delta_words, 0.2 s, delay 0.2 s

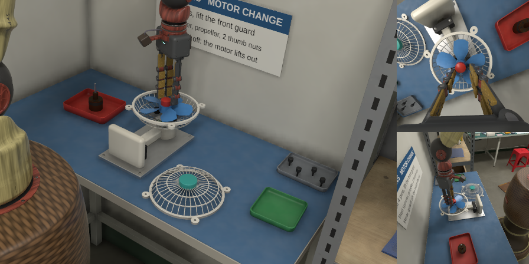R -20 631 1157, 0 100 0, -55 0 84, 38. Base. Camera 1565, 5 54 84, 100 -9 0

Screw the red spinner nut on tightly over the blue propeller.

R left 26 up 2 near 33 tipaway 0 close 2 B500500500
